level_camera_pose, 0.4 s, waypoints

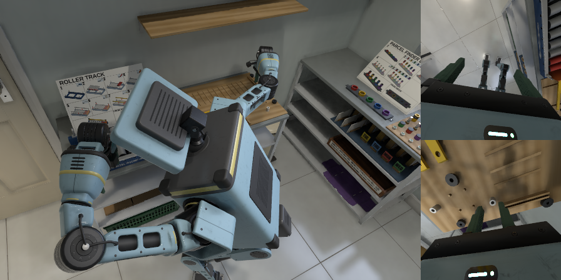R 367 1033 1396, -1 100 0, -35 0 94, 34. L -290 815 532, 0 100 0, 18 0 98, 110. Base. Camera 1880, 5 75 66, 100 -7 0
R592758599499600500465500594034 L427704383500600500518500598110 B500500500

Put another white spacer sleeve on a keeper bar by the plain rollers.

R593758600500600500465500594034
